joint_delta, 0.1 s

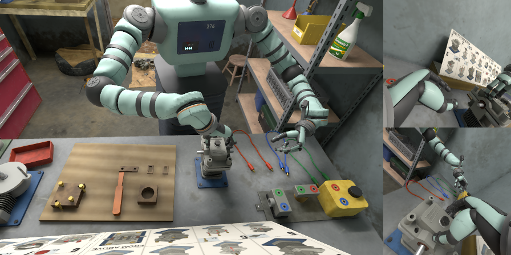R joints 65 44 -48 93 112 -81 0, 502 -60 165, -5 2 -100, 21 98 1, 46, tips 13 9 105, 18 67 105, 4 67 105. L joints 34 44 -24 86 130 -50 24, 542 135 156, -20 -95 -26, -98 21 0, 12, tips 13 -22 104, 13 -56 105, 5 -37 62. Torso joints 257. Base. Camera 871 -292 678, -65 24 -72, 29 96 6

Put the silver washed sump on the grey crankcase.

R501500501501501500501485t504542486i499474493m500485496 L500500500500500500500501t500500500i500500500m500500500 B500500500
